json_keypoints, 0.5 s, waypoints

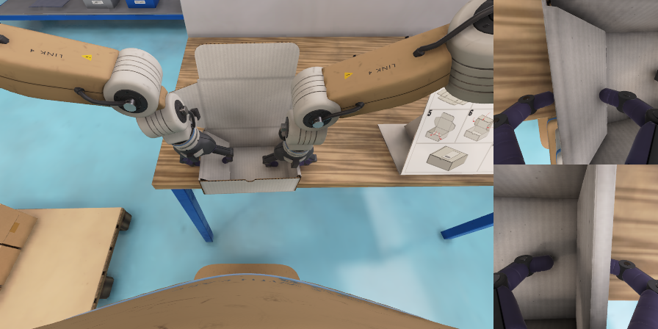R 430 -114 4, 26 -3 -96, 1 -100 4, 49, tips 0 -33 130, 0 33 132. L 414 93 38, 21 -23 -95, 0 -97 23, 51, tips 0 36 136, 0 -32 134. Base. Head 0 57. Camera 92 1 537, 54 0 -84, 0 -100 0
{"right": {"points": [398.3, -110.3, 119.6, 429.3, -79.4, 2.6, 430.2, -148.8, 5.1], "thumb": [0.0, -33.3, 130.2], "index": [0.0, 32.7, 131.5]}, "left": {"points": [389.2, 120.0, 152.0, 414.2, 58.2, 46.0, 414.0, 127.6, 29.5], "thumb": [0.0, 35.9, 135.7], "index": [0.0, -32.1, 134.3]}, "base": [0.0, 0.0, 0.000], "head": [0.001, 1.002]}

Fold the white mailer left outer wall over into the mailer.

{"right": {"points": [397.2, -110.7, 113.4, 427.8, -80.5, -4.2, 428.9, -152.1, -0.4], "thumb": [0.0, -35.3, 134.2], "index": [0.0, 33.2, 131.7]}, "left": {"points": [390.1, 114.4, 134.2, 415.9, 72.0, 21.2, 414.7, 129.5, 14.2], "thumb": [0.0, 28.8, 130.7], "index": [0.0, -23.4, 128.8]}, "base": [-0.1, 0.0, 0.000]}
